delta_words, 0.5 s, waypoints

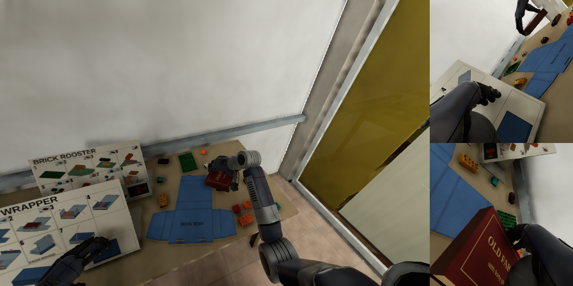R 37 557 471, 13 92 37, -94 0 34, 96, tips 16 -21 119, 21 112 120, 5 110 125, -12 103 122, -28 102 104. L -376 574 121, 1 88 48, -38 45 -81, 96, tips 15 12 123, 21 -106 124, 4 -106 125, -13 -107 122, -28 -104 102. Base. Camera 1444, 0 61 79, 100 0 0

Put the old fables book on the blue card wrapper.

R left 56 down 4 near 71 cw 20t494517504i500481505m499479502r502495501l499502498 L right 0 B500500500
